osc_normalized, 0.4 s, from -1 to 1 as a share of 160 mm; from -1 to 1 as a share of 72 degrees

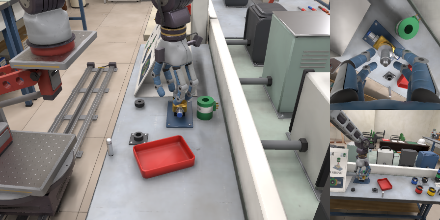R 793 -342 73, 1 -1 -100, 74 -67 1, 41, tips 19 -29 147, 18 28 147, -18 28 146, -18 -28 147. Base. Camera 866 -1019 463, -12 83 -54, 99 13 -2

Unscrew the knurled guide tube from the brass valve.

[-0.029, 0.084, 0.000, 0.008, -0.003, -0.669, 0.35, 0.000, 0.000, 0.000, 0.000, 0.000, 0.000, 0.000, 0.000, 0.000, 0.000, 0.000, 0.000, 0.000, 0.000, 0.000]
